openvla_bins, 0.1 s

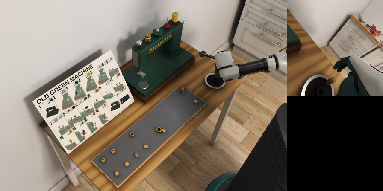R 391 -135 1534, 2 56 83, 42 -75 50, 73, tips 15 3 124, 23 90 125, 7 91 126, -10 40 66, -21 39 60. Base. Camera 1222, 0 -61 -80

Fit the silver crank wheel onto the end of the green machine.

128 129 128 128 132 131 194 128 128 128 128 128 128 128 128 128 128 128 128 128 128 128 128 128 128
